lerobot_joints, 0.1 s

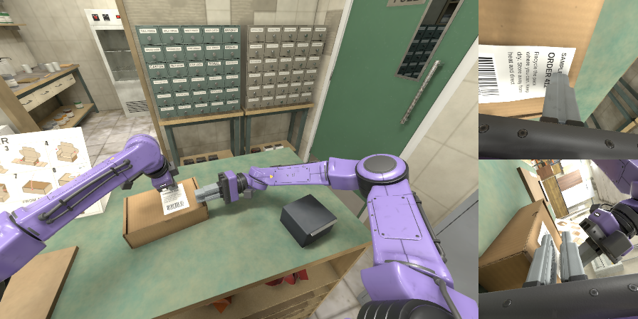R joints 105 52 52 95 46 -64 -4, 528 -88 108, 4 100 0, 20 0 98, 12. L joints 95 14 94 71 -69 -91 -7, 626 -19 91, 31 -19 -93, 95 0 32, 0. Torso joints 685. Base. Head -25 37. Camera 128 -38 536, 72 -34 -60, -43 -91 0
{"right_j1.pos": 105.1, "right_j2.pos": 51.6, "right_j3.pos": 51.9, "right_j4.pos": 94.9, "right_j5.pos": 45.9, "right_j6.pos": -63.8, "right_j7.pos": -4.1, "right_grip.pos": 13, "left_j1.pos": 95.0, "left_j2.pos": 13.6, "left_j3.pos": 93.6, "left_j4.pos": 70.8, "left_j5.pos": -69.3, "left_j6.pos": -91.4, "left_j7.pos": -6.6, "left_grip.pos": 0, "t1.pos": 685.4, "forward.pos": 0.0, "left.pos": 0.0, "turn_left.pos": 0.0, "pan.pos": -25.2, "tilt.pos": 36.8}

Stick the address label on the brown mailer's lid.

{"right_j1.pos": 111.7, "right_j2.pos": 58.2, "right_j3.pos": 49.5, "right_j4.pos": 97.7, "right_j5.pos": 42.7, "right_j6.pos": -67.3, "right_j7.pos": 3.1, "right_grip.pos": 36, "left_j1.pos": 95.7, "left_j2.pos": 13.4, "left_j3.pos": 93.7, "left_j4.pos": 70.3, "left_j5.pos": -68.2, "left_j6.pos": -92.3, "left_j7.pos": -6.4, "left_grip.pos": 0, "t1.pos": 685.2, "forward.pos": 0.0, "left.pos": 0.0, "turn_left.pos": 0.0, "pan.pos": -25.1, "tilt.pos": 36.8}
